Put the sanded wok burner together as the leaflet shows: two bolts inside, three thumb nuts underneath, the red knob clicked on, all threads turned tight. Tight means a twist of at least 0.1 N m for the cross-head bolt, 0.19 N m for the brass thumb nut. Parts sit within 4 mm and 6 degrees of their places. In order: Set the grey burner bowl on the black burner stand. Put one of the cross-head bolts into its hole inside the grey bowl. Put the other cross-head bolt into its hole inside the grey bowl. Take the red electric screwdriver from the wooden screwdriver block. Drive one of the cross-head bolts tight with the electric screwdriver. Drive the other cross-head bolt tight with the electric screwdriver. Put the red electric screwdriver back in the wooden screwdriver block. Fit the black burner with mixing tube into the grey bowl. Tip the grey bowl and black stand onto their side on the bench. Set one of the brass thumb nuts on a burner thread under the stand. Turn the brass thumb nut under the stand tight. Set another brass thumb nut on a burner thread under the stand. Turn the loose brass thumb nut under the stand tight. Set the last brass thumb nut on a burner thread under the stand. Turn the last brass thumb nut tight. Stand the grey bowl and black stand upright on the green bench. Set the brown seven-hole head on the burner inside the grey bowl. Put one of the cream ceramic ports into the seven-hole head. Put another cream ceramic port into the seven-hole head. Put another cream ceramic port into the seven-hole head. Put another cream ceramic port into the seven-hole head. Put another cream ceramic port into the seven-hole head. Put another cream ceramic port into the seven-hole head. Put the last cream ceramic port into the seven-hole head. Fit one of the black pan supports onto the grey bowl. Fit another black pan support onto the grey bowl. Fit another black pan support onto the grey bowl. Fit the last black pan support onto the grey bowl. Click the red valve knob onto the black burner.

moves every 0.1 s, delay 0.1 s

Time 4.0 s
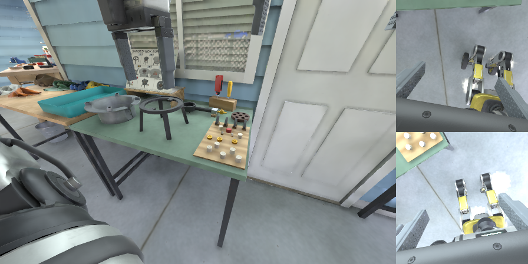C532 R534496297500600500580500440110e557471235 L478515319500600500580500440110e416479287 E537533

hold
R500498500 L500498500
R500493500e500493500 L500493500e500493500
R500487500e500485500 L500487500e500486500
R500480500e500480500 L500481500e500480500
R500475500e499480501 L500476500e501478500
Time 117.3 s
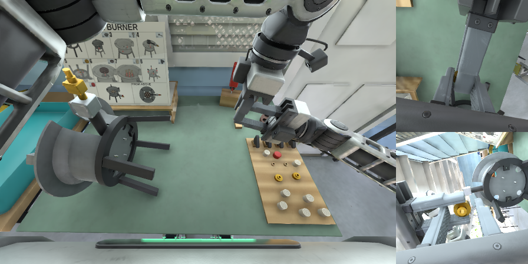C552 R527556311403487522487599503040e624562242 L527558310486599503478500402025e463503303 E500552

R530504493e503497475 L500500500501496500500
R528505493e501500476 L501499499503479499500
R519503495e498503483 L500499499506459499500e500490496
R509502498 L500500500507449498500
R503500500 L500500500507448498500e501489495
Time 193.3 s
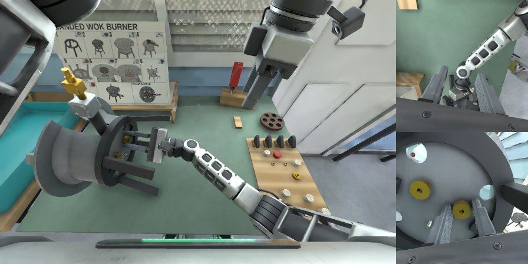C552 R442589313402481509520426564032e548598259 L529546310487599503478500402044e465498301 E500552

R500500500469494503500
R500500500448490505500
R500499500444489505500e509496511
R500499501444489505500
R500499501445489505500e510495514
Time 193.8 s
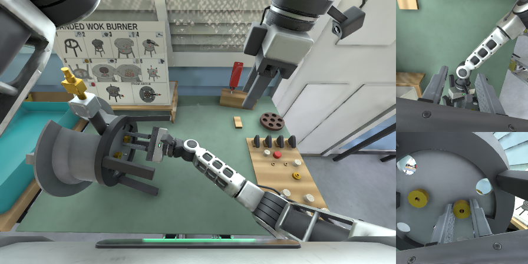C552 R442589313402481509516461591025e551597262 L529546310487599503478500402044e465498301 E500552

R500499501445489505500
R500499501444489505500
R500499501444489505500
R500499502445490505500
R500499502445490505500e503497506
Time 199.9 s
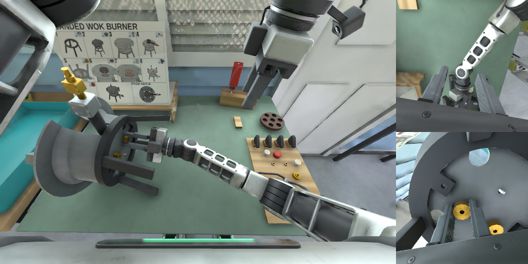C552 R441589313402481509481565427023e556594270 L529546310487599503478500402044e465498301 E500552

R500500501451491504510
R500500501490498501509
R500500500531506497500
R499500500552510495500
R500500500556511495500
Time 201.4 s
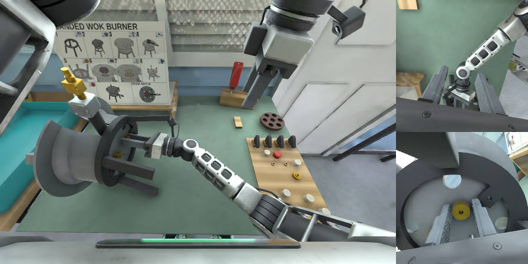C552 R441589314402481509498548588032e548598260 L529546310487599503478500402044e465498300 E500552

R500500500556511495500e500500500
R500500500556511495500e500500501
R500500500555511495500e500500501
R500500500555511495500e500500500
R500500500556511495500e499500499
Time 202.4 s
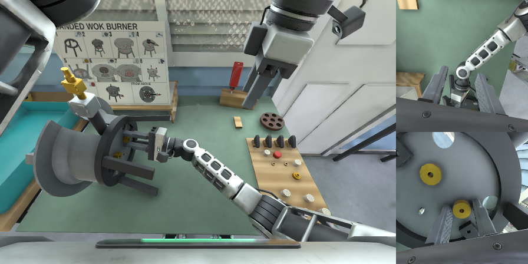C552 R441589314402481509521410538032e548598259 L529546310487599503478500402044e465498300 E500552

R500500500496499500468
R500500500477495502500
R500500500456491504500e508497509
R500500500446489505500
R500499500445489505500
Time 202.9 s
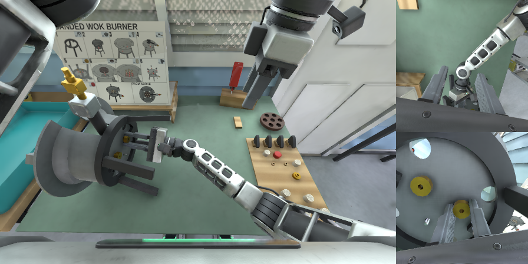C552 R441589314402481509519435574023e549597261 L529546310487599503478500402044e465498300 E500552

R500499501445489505500e510496513
R500499501444489505500
R500499501444489505500
R500499502444489505500e509493515
R500499502445489505500
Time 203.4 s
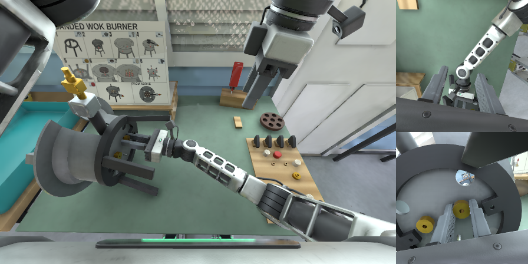C552 R441589313402481509502532595023e554595267 L529546310487599503478500402044e465498301 E500552

R500499502445489505500e503496507
R500499503444489505500e499500500
R500500503444489505500e498501499
R500500503445490505500
R500500503445490505500e500499501
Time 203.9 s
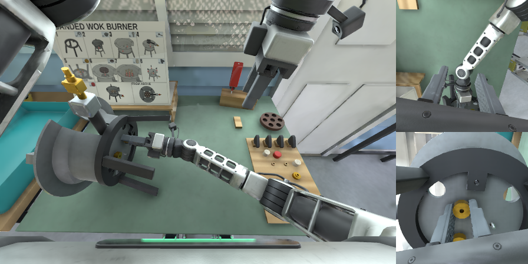C552 R441589313402481508483596521023e555594270 L529546310487599503478500402044e465498301 E500552

R500501504444490505500e498500499
R500501504444490505500e499500499
R500501503443490504500e500500500
R500501502445490504500e499500500
R500500501458493504500
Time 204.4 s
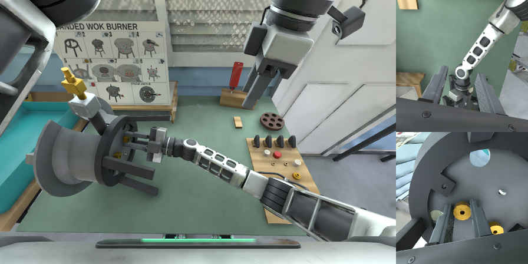C552 R441589314402482508481566427026e556594270 L529546310487599503478500402044e465498300 E500552

R500499501472495503500e499500500
R500499501480496502500
R500499501482497502500
R500499501481497502500e499501499
R500499501483497502510
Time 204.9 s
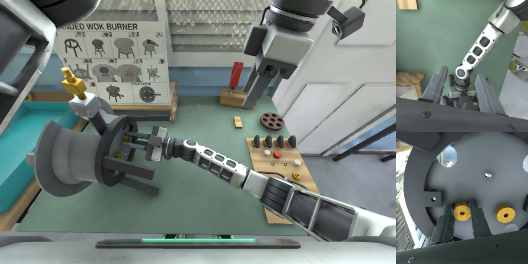C552 R441589313402481509487525404024e556593270 L529546310487599503478500402044e465498301 E500552

R500499501495499501508e497502496
R500500501508502499500
R500500500514503499500
R500500500516503499500
R500501499516503498500
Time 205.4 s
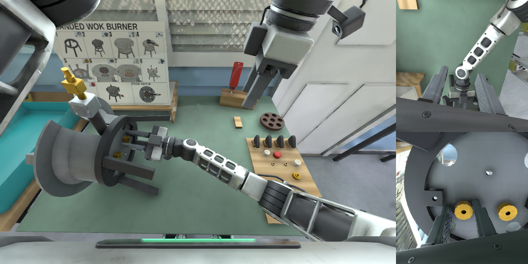C552 R441589314402481509486528405032e555594269 L529546310487599503478500402044e465498301 E500552

R500500500518504498500
R500500500529506498500
R500500499541507496500
R500500500547509495500
R500500501548509496500e493503492
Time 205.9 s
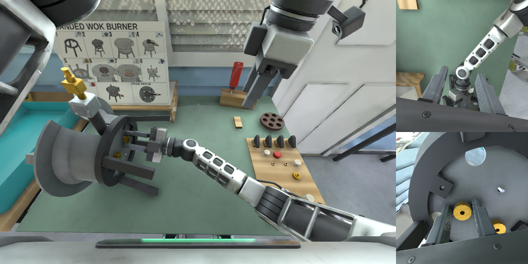C552 R441589314402481509480574436032e552596265 L529546310487599503478500402044e465498301 E500552

R499500500548509496500
R500500500548509496500
R500500499548509496500e494501493
R500500500548510495500e498500497
R500500501548510495500e500500499
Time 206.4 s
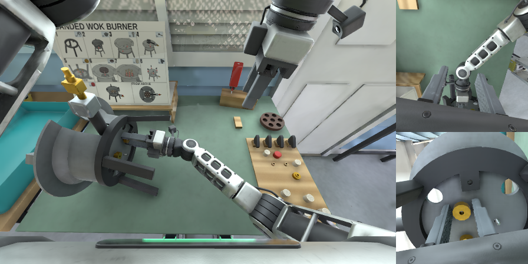C552 R441589314402481508483596520032e548598260 L529546310487599503478500402044e465498301 E500552

R500500500548509496500e500500501
R500500500549509496500e499500500
R500500500542508496468e500500500
R500500500508502499500
R500500500471495503500
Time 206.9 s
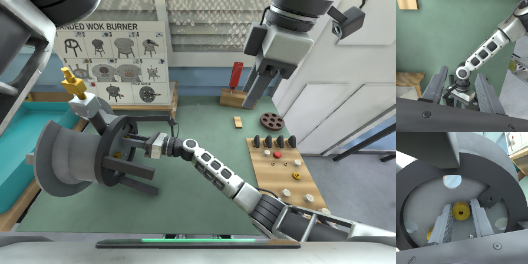C552 R441589313402481508497553584024e548598260 L529546310487599503478500402044e465498301 E500552

R500501502452491504500e509497511
R500501501451490504500
R501501501462493503500
R500501501474495502500
R500501501481497502500
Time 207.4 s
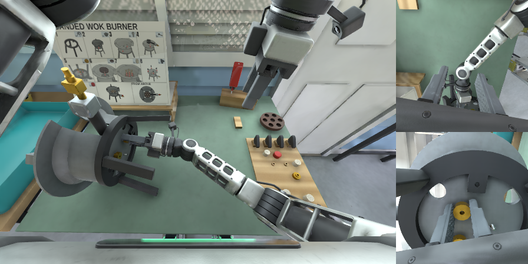C552 R441589314402481509484595528024e551596264 L529546310487599503478500402044e465498301 E500552

R500501501482497502500
R500501500482496501500
R500501500480496501500e506497508
R500501500469494503500
R500501500457492504500
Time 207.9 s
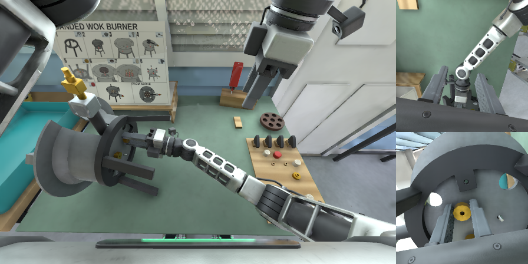C552 R441589314402481509480598492025e553596266 L529546310487599503478500402044e465498301 E500552

R500500500450490504500
R500500500449490504500
R501500500449490505500e503498504
R501499500452491505500
R500499500469494503500e500500500
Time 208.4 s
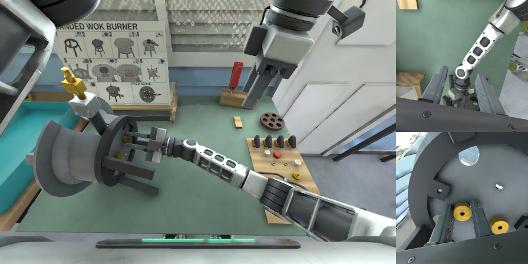C552 R441589314402481509483552416026e556594270 L529546310487599503478500402044e465498300 E500552

hold
hold
hold
R500499501486498501500
R500499501474495503500e500500500
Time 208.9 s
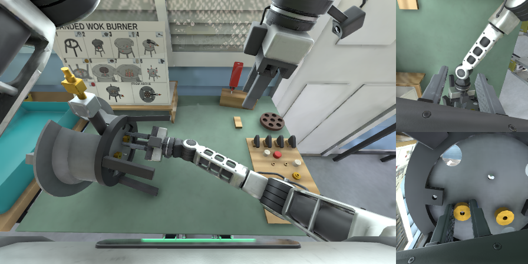C552 R441589314402481509486533407024e556594270 L529546310487599503478500402044e465498301 E500552

R500499501479496502500
R500499502491499501500
hold
hold
R500500500500500500500
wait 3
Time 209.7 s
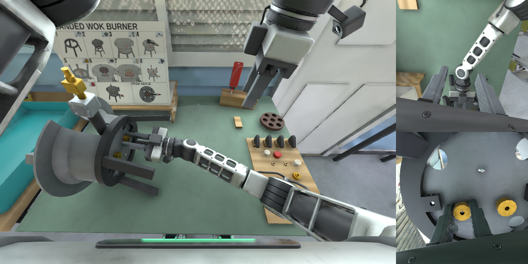C552 R441589313402481508489512401024e556593271 L529545310487599503478500402044e465498300 E500552

R500500500500500500512
hold
hold
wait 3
R505501500
R516503500499500501500
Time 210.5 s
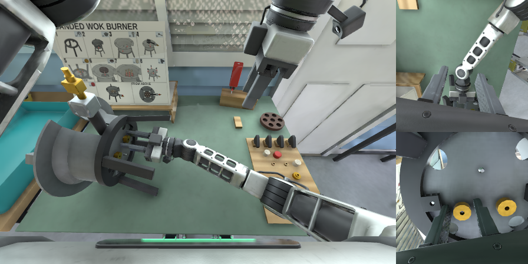C552 R441589313402481508490512401036e556593271 L529545310487599503478500402044e465498300 E500552

R531505499499500500506
R546508497
R556510494502498497500e546501485
R560509492507494492500
R561506490511490488500
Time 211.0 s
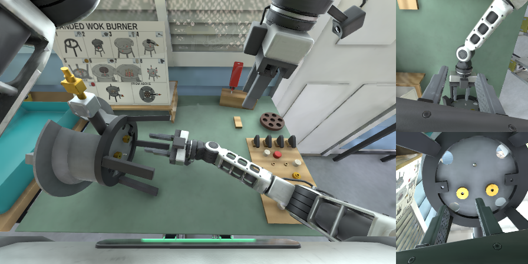C552 R463593312401485506492513401042e572595266 L529545310487599503478500402044e465498301 E500552

R562502489513488485500
R563501488515486482500
R563500488516484479500
R564501489517483478500e546452508
R565502489518482477500e540453504
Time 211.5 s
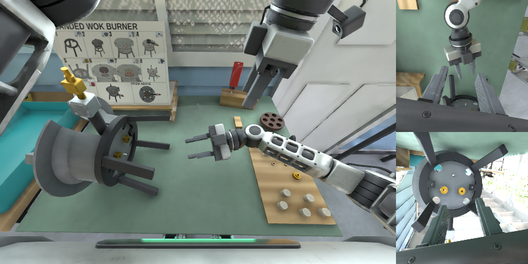C552 R496594306403518483523536410042e602578269 L529545310487599503478500402044e465498300 E500552

R565503489519482477500e533456499
R565504490520482476500
R565505491520481476500
R565506492519481476500
R566506493519482476500
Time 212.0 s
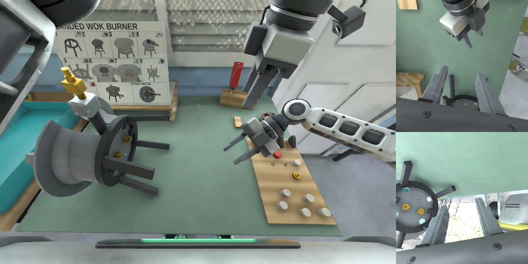C552 R531596300429564470566544439042e619555267 L529546310487599503478500402044e465498301 E500552

R568506494519482475500
R569507494519482476500
R569508495518483477500
R569510495517484478500
R568513495515486480500
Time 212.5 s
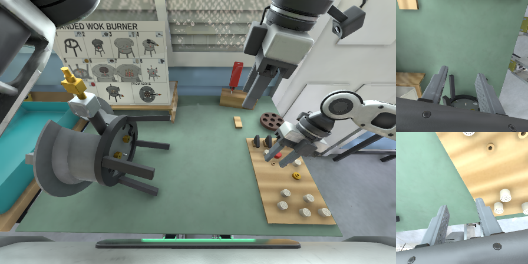C552 R567600297472594482594524477042e629541255 L529546310487599503478500402044e465498301 E500552

R562518496513487483500
R551525497511489486500
R536529498508493490500
R519528498504496494500
R507522499502498497500
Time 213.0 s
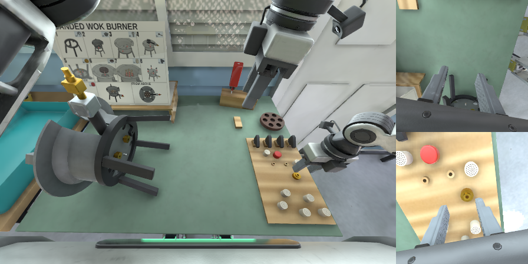C552 R593612295498600499600502498042e632531240 L529546310487599503478500402044e465498301 E500552

R501512500
hold
hold
R500507499
R500515499500501500500
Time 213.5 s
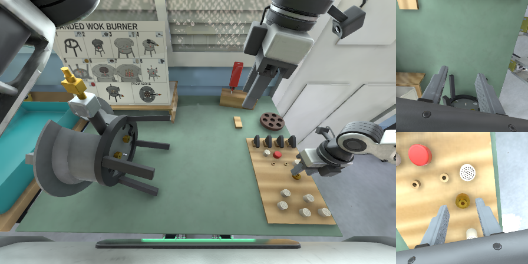C552 R594617295500600500600500499042e632532241 L529546310487599503478500402044e465498300 E500552

R500518499
R500515499
R500509500
hold
hold
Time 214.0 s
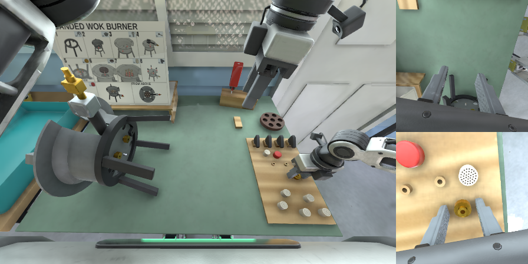C552 R594624295500600500600500498042e632535243 L529546310487599503478500402044e465498300 E500552

R500500500500500500460
R500500500500500500460
R500500500500500500466
hold
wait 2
R499489500
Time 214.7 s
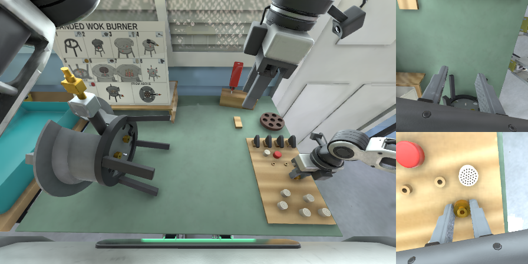C552 R594624295500600500600500498025e632535243 L529546310487599503478500402044e465498300 E500552

R496479502500500502500
R483475509501501508500
R468475515502502516500
R455470519503502526500
R447465520504503534500
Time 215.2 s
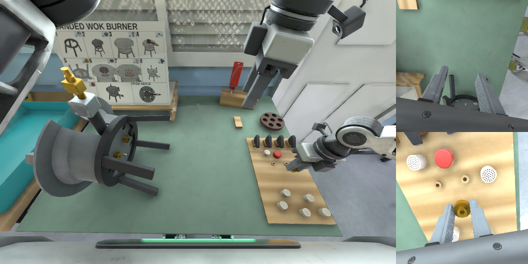C552 R585613299484599502599516497025e632533242 L529546310487599503478500402044e465498300 E500552

R447463519505503537500
R450463516505503538500
R453462514505504538500
R455461512505504539500
R457460511505504539500
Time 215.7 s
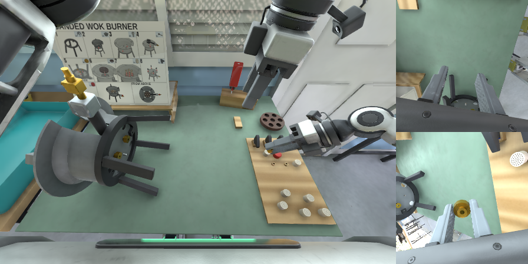C552 R558593307426566512566575496025e632532242 L529546310487599503478500402044e465498300 E500552

R460461509504504536500
R472471506503503525500
R484483503502502514500
R489489501501500509500
R490490500500500507500e498513499
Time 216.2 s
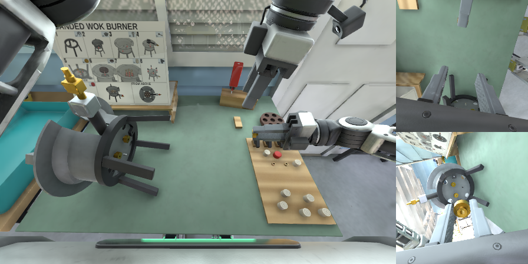C552 R542578311405525519525597499025e631537244 L529546310487599503478500402044e465498300 E500552

R491490501501501507500e498517495
R492491500501501507500e498517494
R492490501501501507500e497516497
R491491501501500507500e497515498
R491491501501500508500e497515498
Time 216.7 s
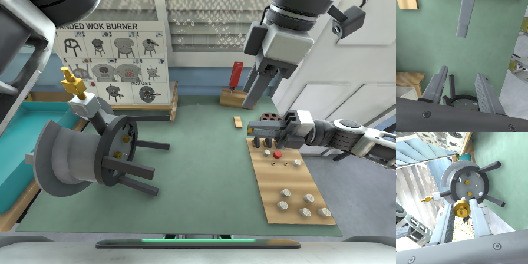C552 R538572311403512520513599500025e630545243 L529545310487599503478500402044e465498300 E500552

R491490501501501507500e496516498
R486483500501501510500e493523497
R475471499502501516500e486537498
R474467499502502516500e484537498
R484472499501501509500e490522498
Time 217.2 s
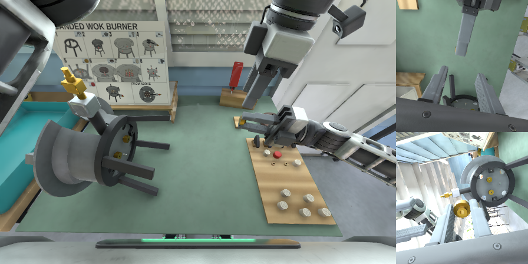C552 R529562311403491521491600502025e626557242 L529545310487599503478500402044e465498300 E500552

R495481499500500503500e497507499
R499492499500500501500
hold
hold
hold
L499509501
